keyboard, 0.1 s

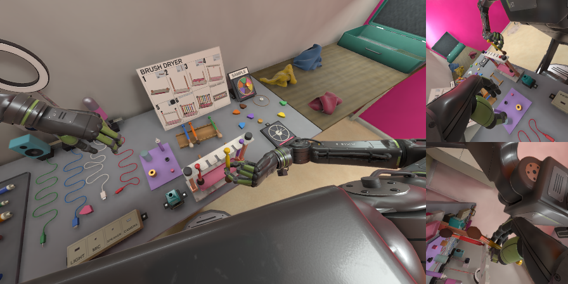R 52 418 176, -94 18 29, -32 -17 -93, 8, tips 15 33 124, 24 57 125, 6 57 125, -10 43 55, -22 42 50. L -306 344 205, 1 100 1, -99 1 -16, 42, tips 15 -18 124, 24 -75 125, 6 -76 126, -10 -40 66, -22 -39 59. Base. Head -16 56. Camera 626, 0 83 55, 100 0 0

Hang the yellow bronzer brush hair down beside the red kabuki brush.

R> a10 f19 s4 i3 e1 j2 x8 L> x1
